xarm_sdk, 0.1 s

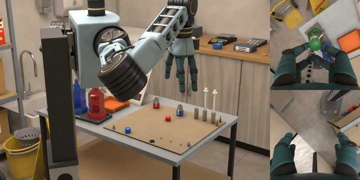R 241 -340 485, 0 0 -100, 0 100 0, 112, tips 19 -66 131, 19 66 131, -19 66 131, -19 -66 131. L -61 723 262, -4 9 -100, 100 8 -3, 21, tips 18 18 130, 19 -19 131, -19 -5 126, -19 5 126. Base. Camera -156 -1362 839, 23 92 -33, 97 -25 -1
right.set_servo_cartesian([240.6, -339.7, 484.7, 180.0, 0.0, 180.0])
right.set_gripper_position(850)
right.move_thumb(18.6, -65.9, 131.1)
right.move_index(18.6, 65.7, 131.2)
right.move_middle(-18.6, 65.7, 131.2)
right.move_ring(-18.6, -65.7, 131.2)
left.set_servo_cartesian([-61.1, 723.4, 262.4, -178.1, -5.3, 94.6])
left.set_gripper_position(157)
left.move_thumb(18.2, 17.9, 129.7)
left.move_index(18.6, -18.8, 130.6)
left.move_middle(-18.6, -4.9, 125.6)
left.move_ring(-18.6, 4.6, 125.5)
base.move(0.0, 0.0, 0.0)

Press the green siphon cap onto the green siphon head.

right.set_servo_cartesian([240.4, -339.9, 484.7, 179.9, -0.1, 180.0])
left.set_servo_cartesian([-61.5, 723.1, 257.0, -178.1, -5.1, 94.6])
left.set_gripper_position(43)
left.move_thumb(18.7, -11.8, 114.1)
left.move_index(19.6, 27.0, 95.8)
left.move_middle(-18.6, 24.0, 103.4)
left.move_ring(-18.6, -24.2, 103.4)
base.move(0.1, 0.2, 0.0)
